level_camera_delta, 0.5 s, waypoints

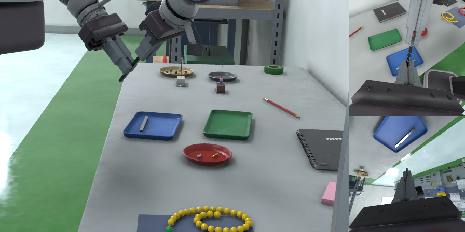R -56 225 1159, -47 70 54, -65 13 -74, 5. L -94 265 1199, 60 70 -39, -64 14 -75, 6. Camera 1201, 1 30 95, 100 -3 0

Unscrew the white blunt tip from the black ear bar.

R499500501500500500515 L500500500500500500494
